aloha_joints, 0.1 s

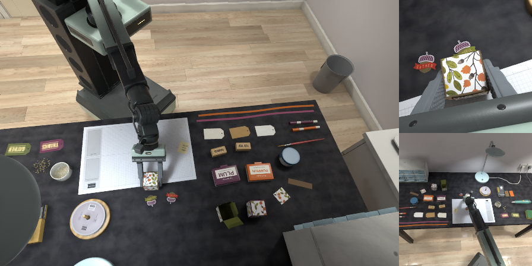R joints 29 144 -18 -53 -152, 734 -454 35, 41 -51 -76, -78 -62 0, 53. Torso joints 479. Camera 958 -567 855, -22 41 -88, 81 59 7
[0.509, 0.144, -0.317, -0.923, -2.645, 0.48, 0.479]

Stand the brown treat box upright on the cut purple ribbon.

[0.457, 0.118, -0.453, -0.825, -2.520, 0.42, 0.479]
